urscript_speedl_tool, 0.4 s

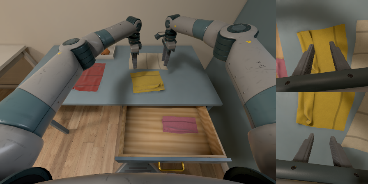R 191 509 673, 0 100 0, -12 0 99, 44. L -27 509 643, -1 100 0, -13 -1 99, 42. Base. Head 0 52. Camera 1518, 0 79 61, 100 0 0

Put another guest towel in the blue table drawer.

speedl(in_tool([0.006, 0.003, 0.001, 0.00, -0.01, 0.00]), a=5) # right
rq_move(168) # right
speedl(in_tool([0.006, 0.003, 0.002, 0.00, -0.01, 0.00]), a=5) # left
rq_move(171) # left
set_base([0.000, 0.002, 0.005])
set_head([0.00, 0.00])
